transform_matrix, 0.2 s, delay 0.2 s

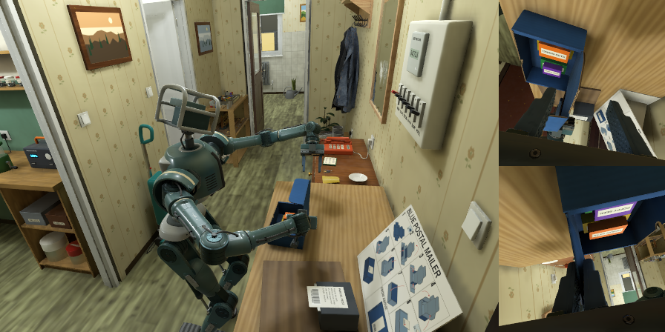R 520 -87 127, 2 83 -56, -100 2 0, 6. L 541 187 221, 1 -65 -76, 100 2 0, 62. Base. Camera 565 -1049 856, -23 87 -44, 97 22 -7
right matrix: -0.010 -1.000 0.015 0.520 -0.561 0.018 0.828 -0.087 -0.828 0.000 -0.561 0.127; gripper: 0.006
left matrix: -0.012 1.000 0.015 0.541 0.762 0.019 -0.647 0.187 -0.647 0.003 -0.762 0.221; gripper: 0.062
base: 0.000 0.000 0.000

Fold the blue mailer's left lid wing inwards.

right matrix: -0.017 -1.000 0.008 0.519 -0.575 0.016 0.818 -0.087 -0.818 0.009 -0.575 0.119; gripper: 0.000
left matrix: -0.057 0.994 0.096 0.569 0.542 0.112 -0.833 0.194 -0.838 0.004 -0.545 0.198
